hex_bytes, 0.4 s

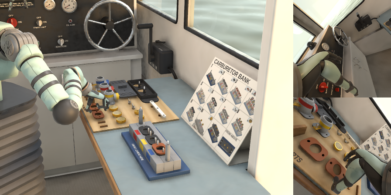R -211 752 1631, 0 100 0, 95 0 31, 36, tips 13 6 94, 12 72 94, 5 37 62. L -670 403 2165, 0 100 0, -63 0 -78, 81, tips 13 10 103, 18 -89 104, 3 -89 105. Base. Camera 786, 0 39 92, 100 0 0

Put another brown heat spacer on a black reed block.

8057F98CC8008008008F6800800800800800800800800800800800800800800800000800800800800800800800800800800800800
